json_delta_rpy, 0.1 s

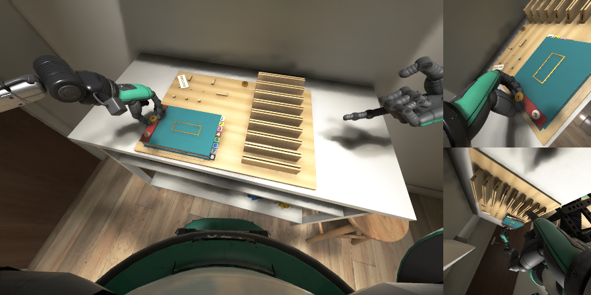R 401 -306 238, 32 91 27, -7 31 -95, 56, tips 17 21 106, 26 143 97, 6 40 64, -10 38 59, -21 38 54. L 446 223 67, 0 0 -100, -85 53 1, 17, tips 15 -31 124, 24 -63 125, 6 -62 125, -10 -41 57, -21 -41 52. Base. Head 1 52. Camera 132 2 446, 49 1 -87, 2 -100 0

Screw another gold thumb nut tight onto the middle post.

{"left": {"position": {"x": 0.0, "y": 0.1, "z": -0.4}, "rotation": {"roll": -0.1, "pitch": 0.2, "yaw": -9.4}, "grip": 0.02, "thumb": {"thumb_x": 0.6, "thumb_y": -1.0, "thumb_z": -0.2}}}
